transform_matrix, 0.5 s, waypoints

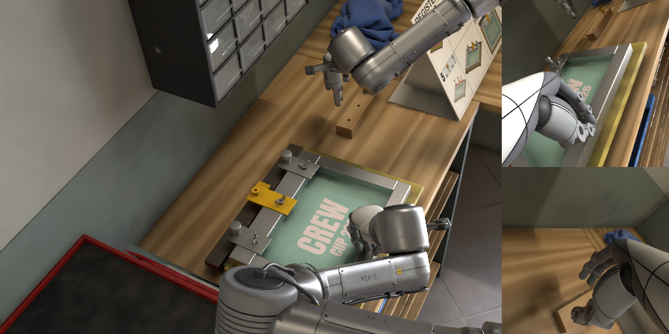R 662 -440 934, 0 0 -100, 53 -85 0, 44, tips 14 20 134, 26 81 135, 7 81 136, -11 43 71. L 435 -85 878, 1 0 -100, -74 67 -1, 0, tips 18 -44 133, 24 -57 134, 6 -59 134, -11 -61 131. Base. Camera 222 631 1926, 38 -57 -73, -89 -45 -11
right matrix: 0.848 0.529 -0.004 0.662 0.529 -0.848 -0.002 -0.440 -0.004 -0.001 -1.000 0.934; gripper: 0.044; thumb: 0.014 0.020 0.134; index: 0.026 0.081 0.135; middle: 0.007 0.081 0.136; ring: -0.011 0.043 0.071
left matrix: -0.667 -0.745 0.006 0.435 -0.745 0.667 -0.003 -0.085 -0.002 -0.006 -1.000 0.878; gripper: 0.000; thumb: 0.018 -0.044 0.133; index: 0.024 -0.057 0.134; middle: 0.006 -0.059 0.134; ring: -0.011 -0.061 0.131
base: 0.000 0.000 0.000

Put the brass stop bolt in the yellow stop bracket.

right matrix: 0.744 0.668 0.001 0.625 0.668 -0.744 -0.004 -0.576 -0.003 0.004 -1.000 0.894; index: 0.025 0.082 0.135; middle: 0.007 0.081 0.135; ring: -0.011 0.044 0.071
left matrix: -0.665 -0.747 0.001 0.436 -0.747 0.665 0.000 -0.083 -0.001 -0.001 -1.000 0.867; gripper: 0.002; thumb: 0.017 -0.042 0.134; index: 0.025 -0.059 0.135; middle: 0.007 -0.060 0.135; ring: -0.011 -0.062 0.131
